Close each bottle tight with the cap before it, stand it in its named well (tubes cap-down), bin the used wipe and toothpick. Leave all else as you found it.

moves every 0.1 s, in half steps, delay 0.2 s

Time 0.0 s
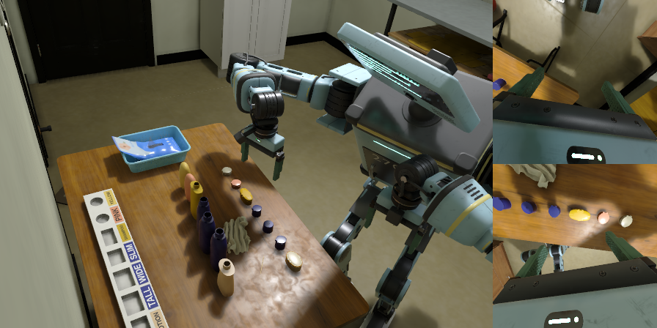C539 R526697487500600500425500566110e509654561 L606699427500600500575500434110e656654369

hold
R500494500 L500494500
R500480500e500504496 L500480500e498502504
R500464500e500500496 L500464500e499496508
R500454502e502490496 L500454500e501484508
R500446502e501488492 L500446500e499476508
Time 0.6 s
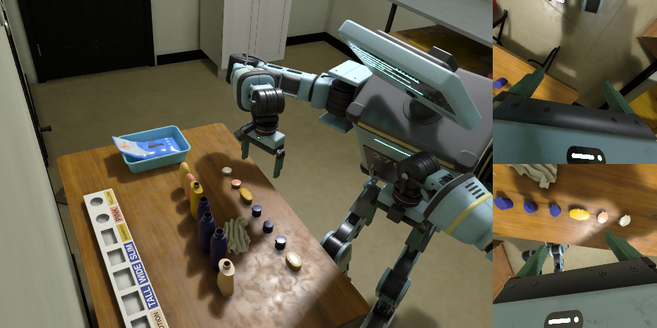C539 R526694487500600499425500566110e508654561 L606695427500600501575500434110e656654369

R500448500500500500500e501484490 L500448500e499474508
R500458500e501480494 L500456500e501474508
R500462500e501484492 L500462500e501476506
R500466500e501490492 L500468500e501482506
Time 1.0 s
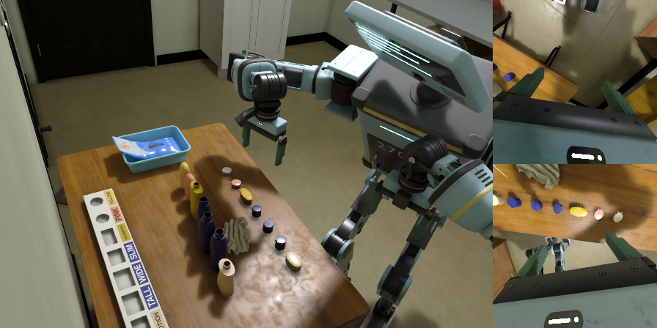C539 R526683487500600499425500566110e509651559 L606684427500600500575500434110e656649371

R500476500e503492494 L500476500e501488506
Re504500496 L500488500e503498506
Le500504504
hold
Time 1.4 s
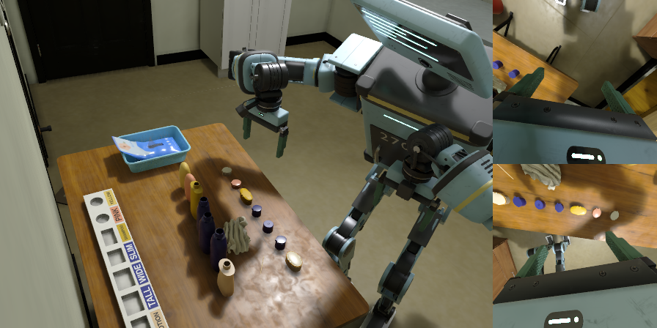C539 R526677487500600499425500566110e509649558 L606678427500600501575500434110e656645373

hold
hold
hold
B508500497
B522499491
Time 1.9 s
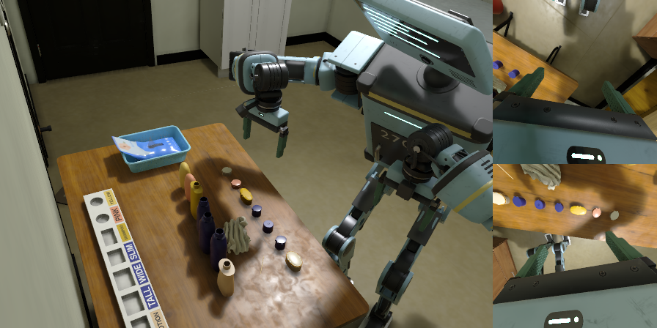C539 R526677487499600499425500566110e509649558 L606678427500600500575500434110e656646373

B537499485
R493504493502500498500 B549498481
B556498478
B556498477
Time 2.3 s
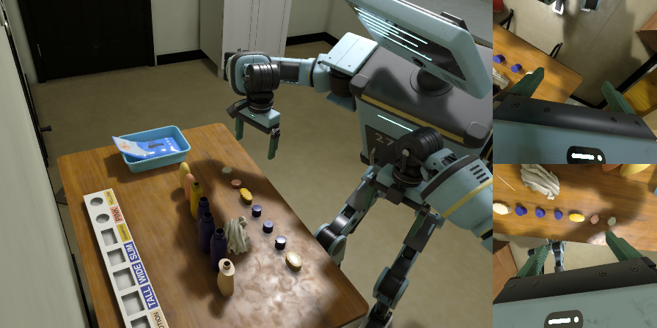C539 R516677482500600499427500569110e502649553 L594678419500600500572500431110e641646363

B549498480
B538498485
R502498504 B523499490
hold
